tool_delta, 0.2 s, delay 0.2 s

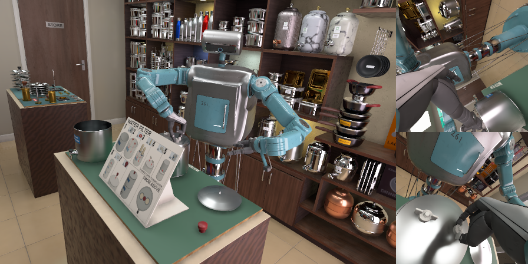R -66 436 1117, 0 100 1, 92 -1 39, 6, tips -2 30 121, 20 58 125, 6 46 63. L 185 437 1035, -87 37 31, -35 -3 -94, 71, tips 16 12 123, 15 -105 124, 6 -44 74. Base. Camera 632, 2 34 94, 100 -7 0

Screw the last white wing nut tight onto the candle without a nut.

R499499468500498476523t512485502i498522500m500499506 L498501502500500500501t499500500i500499500m500500500 B500500500
